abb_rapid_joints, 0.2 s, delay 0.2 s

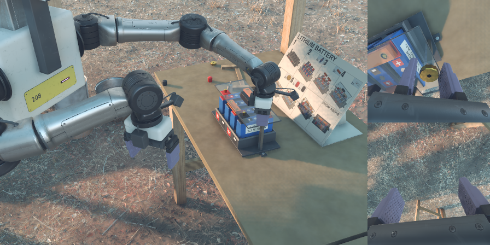R joints 100 31 -84 82 -83 98 -41, 597 -155 1218, 5 6 -100, 100 6 5, 94. L joints 85 43 -98 60 -89 77 33, 653 406 995, 3 1 -100, 27 -96 0, 39. Torso joints 400. Base. Camera 1061 -744 1843, -44 68 -58, 85 52 -3
T_ROB_R: MoveAbsJ [100.0,30.8,-84.2,82.5,-83.0,97.5,-40.6], vmax, fine, tool0;
T_ROB_R: g_MoveTo 94.0;
T_ROB_L: MoveAbsJ [85.4,43.3,-98.1,60.5,-88.6,76.9,33.3], vmax, fine, tool0;
T_ROB_L: g_MoveTo 38.6;
Set_torso [400.3];
Set_base [0.0,0.0,0.0];

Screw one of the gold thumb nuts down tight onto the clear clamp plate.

T_ROB_R: MoveAbsJ [100.1,30.7,-84.2,82.4,-83.0,97.6,-40.7], vmax, fine, tool0;
T_ROB_L: MoveAbsJ [86.3,42.3,-99.8,59.5,-88.2,78.0,88.2], vmax, fine, tool0;
